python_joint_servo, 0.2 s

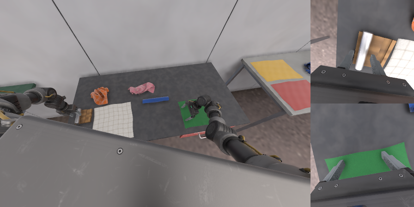R joints 32 -1 17 38 -56 -77 -69, 527 -155 820, -14 40 -91, 94 34 0, 110. L joints 31 68 -72 52 -48 6 95, 313 709 856, 0 0 -100, 38 -93 0, 49. Torso joints 943. Base. Head 12 60. Camera 116 14 1622, 49 10 -87, 21 -98 0
right.servo_j([0.567, -0.021, 0.303, 0.658, -0.975, -1.346, -1.208])
right.gripper.move(0.110)
left.servo_j([0.544, 1.194, -1.249, 0.910, -0.845, 0.110, 1.655])
left.gripper.move(0.049)
torso.move(0.943)
base.move(0.000, 0.000, 0.000)
head.move(0.210, 1.048)

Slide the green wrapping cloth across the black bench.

right.servo_j([0.569, -0.017, 0.290, 0.643, -0.955, -1.330, -1.221])
left.servo_j([0.541, 1.164, -1.256, 0.862, -0.832, 0.120, 1.639])
